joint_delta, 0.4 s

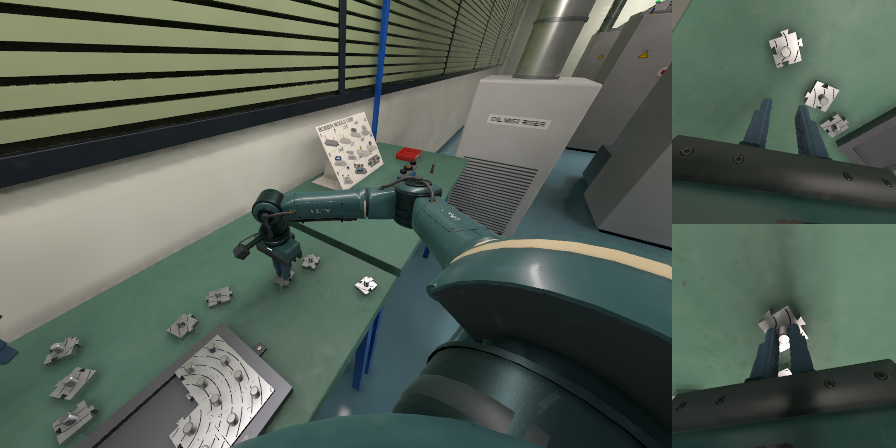R joints 74 42 -83 91 -102 86 -57, 497 -209 34, 0 0 -100, 96 28 0, 13. L joints 100 35 -111 67 -76 80 -10, 580 262 110, 0 0 -100, -64 -77 0, 28. Torso joints 402. Base. Camera 97 -56 495, 62 -52 -59, -64 -77 0

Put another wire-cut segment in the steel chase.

R535473519560524556605487 B500500500
